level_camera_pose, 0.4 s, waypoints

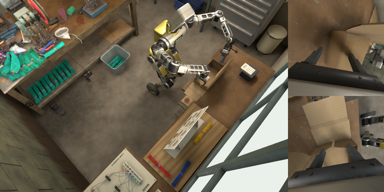R 445 1615 879, 0 100 0, -72 0 70, 69. L 667 1611 1091, -31 72 -62, -52 -67 -53, 84. Base. Camera 1697, -4 91 42, 100 5 0
R611904470500600500428500570069 L667903523469572438448433447084 B500500500

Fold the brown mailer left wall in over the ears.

R611907470499600500428500570070 L660904513502584446436459434054
